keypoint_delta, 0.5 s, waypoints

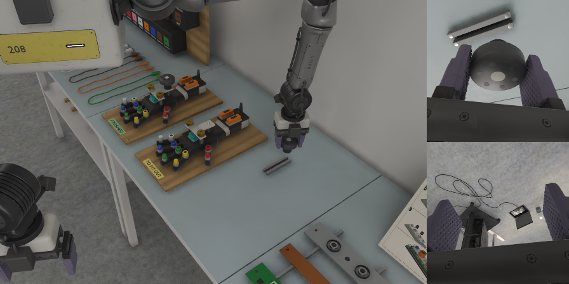R -295 622 386, 0 100 0, 99 0 12, 94. L 226 856 958, 0 100 1, 100 0 9, 55. Base. Camera 958, 0 67 74, 100 1 0

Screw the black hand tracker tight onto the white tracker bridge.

R500500500 L320470585482499522517499474 B500500500
